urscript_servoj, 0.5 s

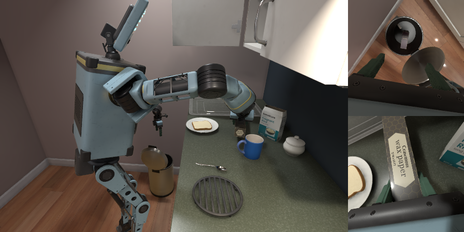R joints -45 129 30 85 -32 26 -49, 595 -371 995, 47 39 -79, 63 -77 -1, 50. L joints 68 43 -97 77 -113 54 -147, 432 311 666, 0 -1 -100, -18 -98 1, 96. Torso joints 486. Camera -198 -950 1475, 48 77 -42, 84 -54 -2
servoj([-0.7921, 2.2435, 0.5202, 1.4844, -0.5507, 0.4519, -0.8542]) # right
rq_move(138) # right
servoj([1.1861, 0.7526, -1.6924, 1.3450, -1.9674, 0.9338, -2.5704]) # left
rq_move(33) # left
set_torso([0.486])

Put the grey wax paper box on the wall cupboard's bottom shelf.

servoj([-0.4449, 2.3037, 0.3085, 1.6909, -0.5876, 0.4572, -0.6133]) # right
rq_move(151) # right
